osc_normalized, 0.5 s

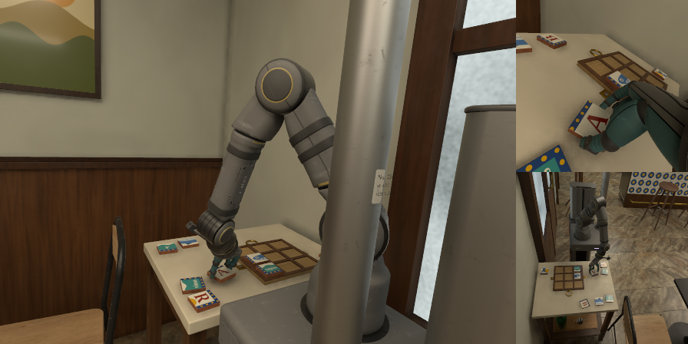R 400 75 22, 36 12 -93, 31 -95 0, 33, tips 12 7 104, 13 70 105, 5 37 57. Base. Camera -251 393 405, 84 -52 -15, -52 -85 8

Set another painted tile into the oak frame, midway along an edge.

[0.218, -0.407, 0.181, 0.000, 0.001, -0.157, 0.55, 0.000, 0.000, 0.000, 0.000, 0.000, 0.000, 0.000, 0.000, -0.009, 0.000, 0.000, 0.000]
